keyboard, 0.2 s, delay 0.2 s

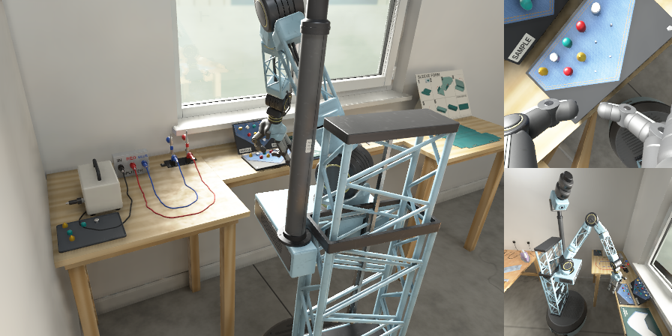R 95 705 1523, -8 96 25, 92 17 -35, 25, tips 0 -25 158, 30 123 159, 0 23 160, -30 117 164. Base. Camera 773, 1 46 89, 100 -3 0

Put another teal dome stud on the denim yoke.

> a28 r2 s39 k1 q3 x1
